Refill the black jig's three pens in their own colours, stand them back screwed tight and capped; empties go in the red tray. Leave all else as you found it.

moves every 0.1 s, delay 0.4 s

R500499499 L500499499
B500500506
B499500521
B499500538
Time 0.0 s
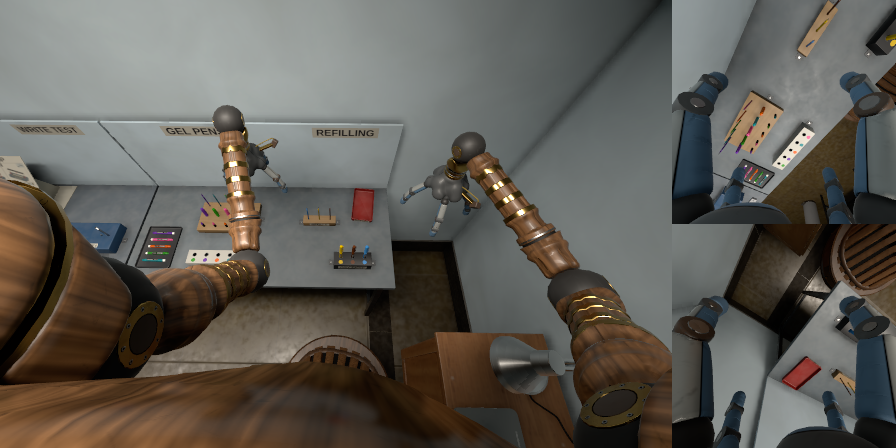C561 R585704381500600500402500522195t500390679i609500679m500609679r391500679e622639283 L423700402500600500598500478196t500610679i610500679m500390679r390500679e441664305

B499500550
B499500553
B499500546
B499500532
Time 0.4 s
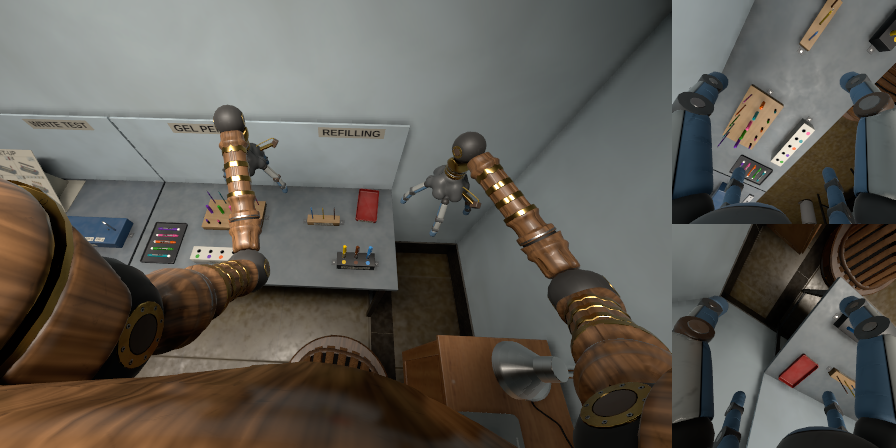C561 R584704381499600500402499522195t500390679i609500679m500609679r391500679e621639283 L423700402499600500598501478196t500610679i610500679m500390679r390500679e440664305

B499500514
hold
L503498498
hold
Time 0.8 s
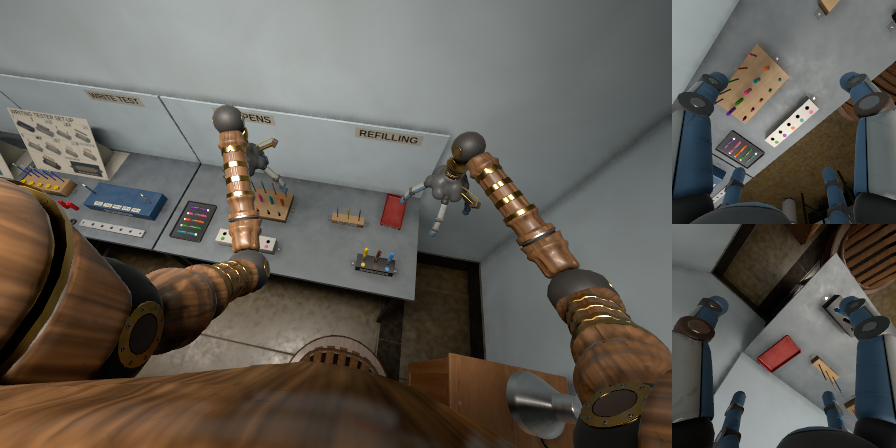C561 R585703381500600500402500522195t500390679i609500679m500609679r391500679e623638283 L424700402500600500598499478196t500610679i610500679m500390679r390500679e442664305

hold
hold
hold
R499499498
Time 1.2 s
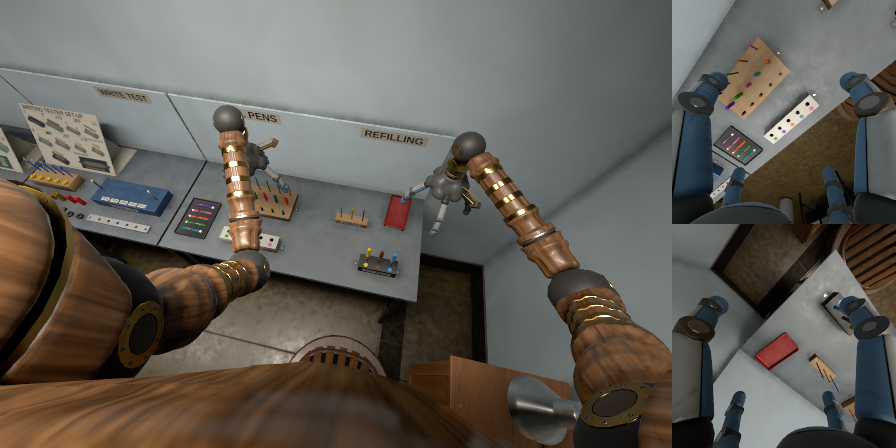C561 R585704381500600500402500522195t500390679i609500679m500609679r391500679e621639283 L423700402500600500598500478196t500610679i610500679m500390679r390500679e440664305

hold
hold
hold
hold
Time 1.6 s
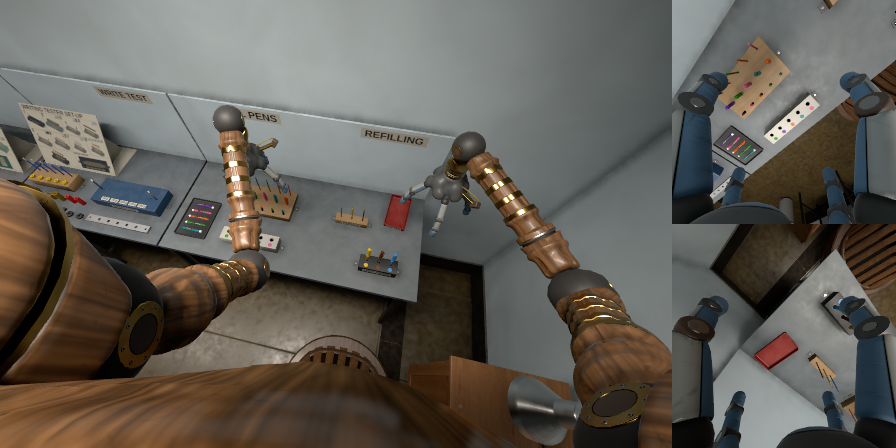C561 R585704381500600500402500522195t500390679i609500679m500609679r391500679e622639283 L424700402500600500598500478196t500610679i610500679m500390679r390500679e441664305

hold
L499499499e505499505
Le510499506
Le512499506
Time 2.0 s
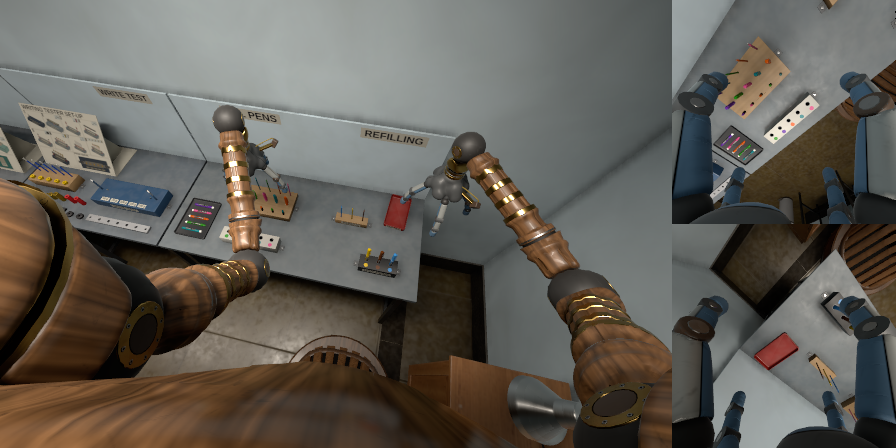C561 R585704381500600500402500522195t500390679i609500679m500609679r391500679e622639283 L423700402500600500598500478196t500610679i610500679m500390679r390500679e441664305

L500498500e515499507
Le519498508
L500499498e520498508
L500499498e518499507
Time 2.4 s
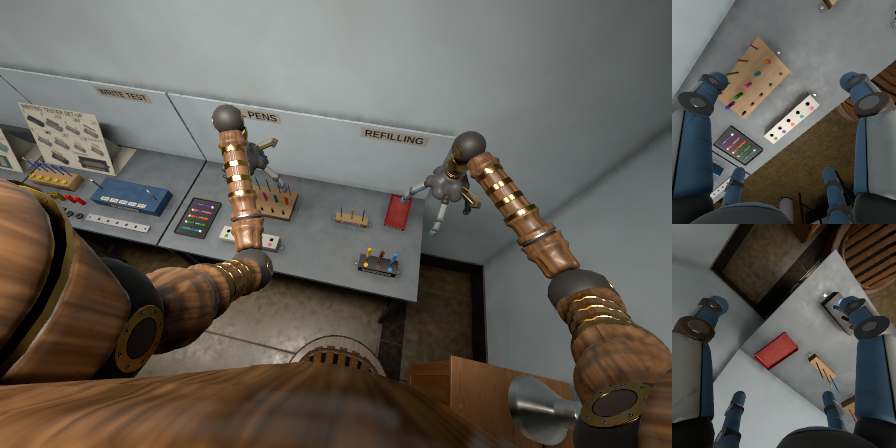C561 R585703381500600500402500522195t500390679i609500679m500609679r391500679e622638283 L423699402500600500598500478196t500610679i610500679m500390679r390500679e445663306

Le516499508
Le515499508
Le515499509
Le516499509
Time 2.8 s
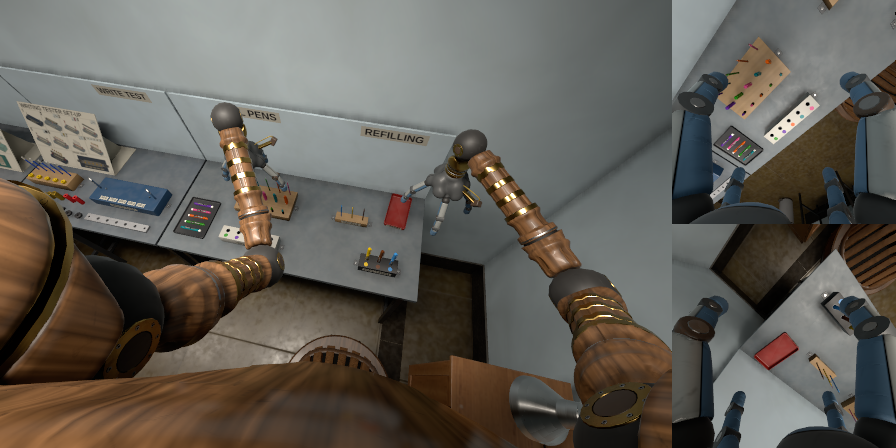C561 R585701381500600500402500522195t500390679i609500679m500609679r391500679e622638283 L423697402500600500598500478196t500610679i610500679m500390679r390500679e452661308

Le516499509
R499498499 Le515498509
Re500503505 Le514499509
Re501504505 Le514499510
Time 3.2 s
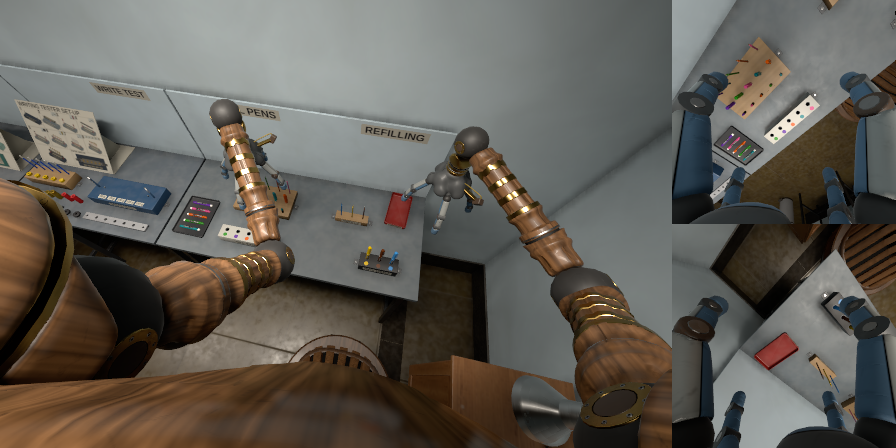C561 R585699381500600500402500522195t500390679i609500679m500609679r391500679e623637284 L423695402500600500598500478196t500610679i610500679m500390679r390500679e459659310

Re501505505 Le514499510
Re501505505 Le514499510
Re501505505 Le514499510
Re501505505 Le513499510
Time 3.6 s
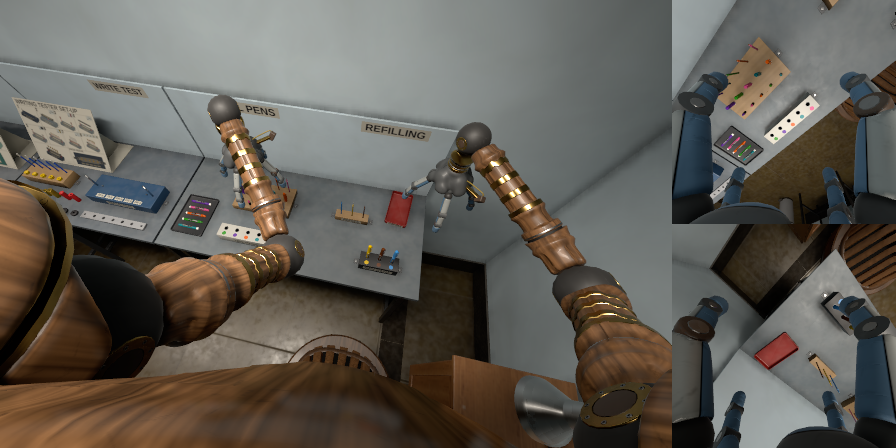C561 R585695381500600500402500522195t500390679i609500679m500609679r391500679e624636284 L423691402500600500598500478196t500610679i610500679m500390679r390500679e465656313

Re501505505 Le513499510
Re500506505 Le512499510
Re500506505 Le512499510
Re501506506 Le512499510
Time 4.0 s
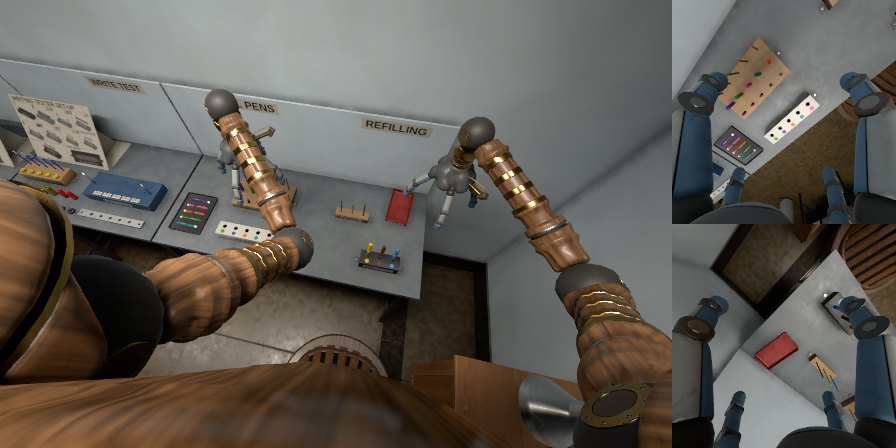C561 R585691381500600500402500522195t500390679i609500679m500609679r391500679e624635285 L423687402500600500598500478196t500610679i610500679m500390679r390500679e471652317

Re501506506 Le511500510
Re501506506 L500499499e511500510
Re501506506 Le510499510
Re501506506 Le510499510
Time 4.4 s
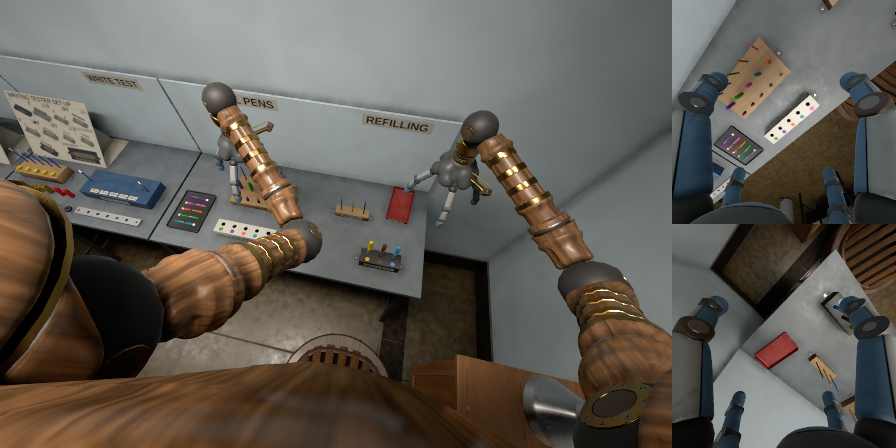C561 R585685381500600500402500522195t500390679i609500679m500609679r391500679e625633286 L423681402500600500598500478196t500610679i610500679m500390679r390500679e476647320

Re501507506 Le510500510
Re501507506 Le509500510
Re501507506 Le508500510
Re501507506 Le508499510
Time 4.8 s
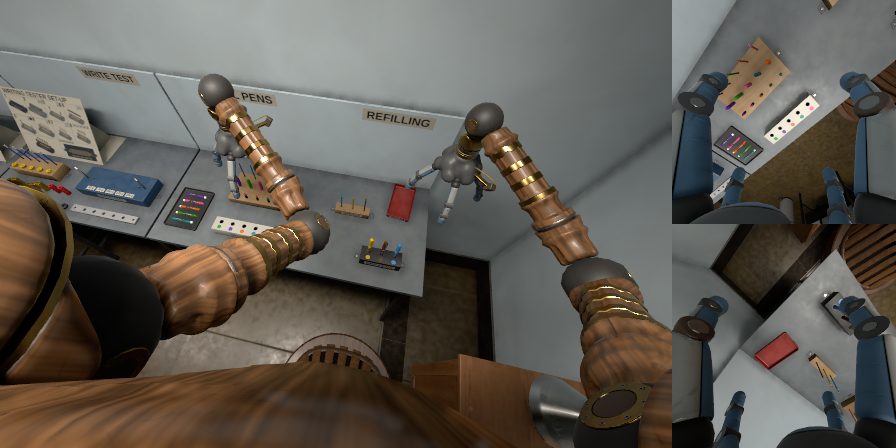C561 R585681381500600500402500522195t500390679i609500679m500609679r391500679e626631287 L423677402500600500598500478196t500610679i610500679m500390679r390500679e481643323

Re501507506 Le508499510
Re501507507 Le508500509
Re501507507 Le508500509
Re501507507 Le507500509
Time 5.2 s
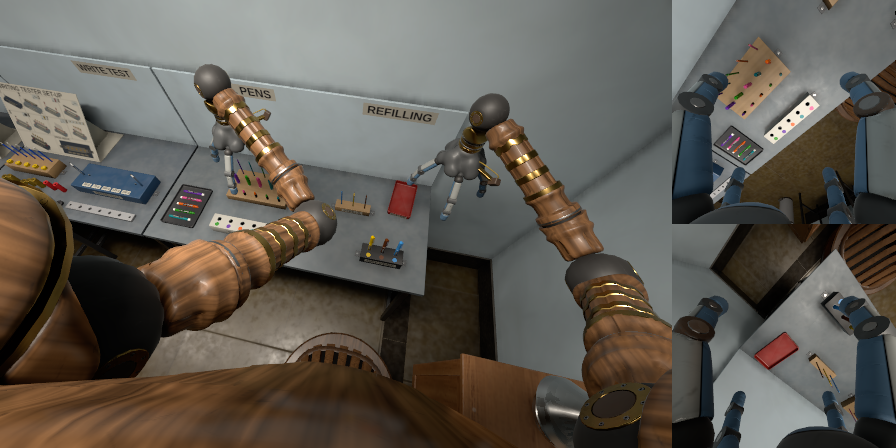C561 R585675381500600500402500522195t500390679i609500679m500609679r391500679e627629289 L423671402500600500598500478196t500610679i610500679m500390679r390500679e485638327

Re501507507 Le506500509
Re501507507 Le506500509
Re500507507 Le506500508
Re500507507 Le506500508
